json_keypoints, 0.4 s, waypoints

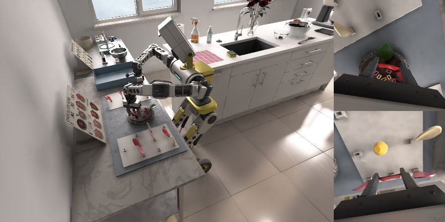R 316 -328 74, -1 0 -100, -1 -100 0, 58. L 459 16 90, 4 4 -100, 77 -64 0, 58. Base. Camera 569 965 895, -27 -71 -65, -92 39 -5
{"right": {"points": [317.5, -328.4, 194.2, 317.0, -289.2, 74.3, 315.9, -366.8, 74.0]}, "left": {"points": [454.9, 11.2, 210.3, 489.1, -8.5, 90.5, 429.3, 41.0, 90.4]}, "base": [0.0, 0.0, 0.000]}

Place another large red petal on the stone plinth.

{"right": {"points": [317.7, -328.8, 204.3, 317.2, -291.4, 84.5, 316.2, -365.2, 84.2]}, "left": {"points": [454.9, 11.3, 210.3, 487.6, -7.3, 90.5, 430.7, 39.9, 90.4]}, "base": [-0.1, 0.0, 0.000]}
